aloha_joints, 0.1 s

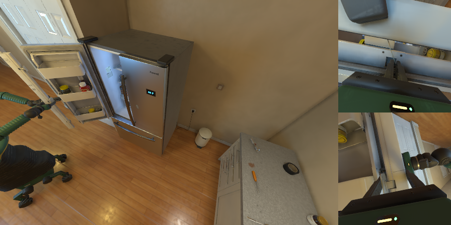R joints 41 59 84 66 -4 49 -60, 681 -26 1250, 39 86 -34, -91 41 0, 72. L joints 31 50 61 93 3 -35 43, 781 47 1215, 96 -28 1, 2 3 -100, 9. Torso joints 630. Base. Camera 1015 -1462 2131, 49 49 -72, 76 -64 8
[0.533, 0.873, 1.068, 1.617, 0.049, -0.613, 0.756, 0.08, 0.722, 1.037, 1.468, 1.146, -0.077, 0.848, -1.051, 0.66, 0.630, 0.000, 0.000, 0.000]

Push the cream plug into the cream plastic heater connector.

[0.537, 0.859, 1.071, 1.628, 0.084, -0.619, 0.765, 0.00, 0.727, 1.037, 1.473, 1.152, -0.074, 0.844, -1.052, 0.57, 0.630, 0.000, 0.000, 0.000]
